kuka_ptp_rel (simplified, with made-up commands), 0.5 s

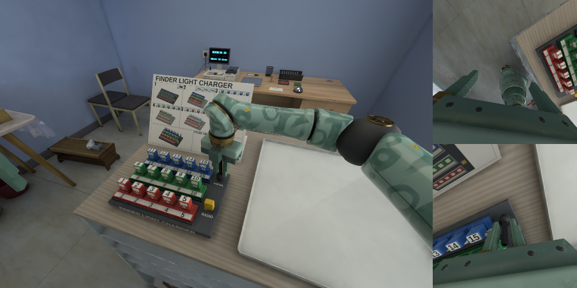R joints 96 19 -89 84 -129 109 66, 533 -64 70, 0 0 -100, -58 -81 -1, 22. L joints -10 108 37 119 153 -119 99, 380 377 231, 0 0 -100, 34 -94 0, 110. Torso joints 282. Base. Head -7 39. Camera 174 -9 469, 78 -9 -62, -11 -99 0

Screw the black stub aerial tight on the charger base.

R: PTP_REL {A1 5.18, A2 -0.38, A3 -7.50, A4 -0.24, A5 8.78, A6 -6.94, A7 -60.54}
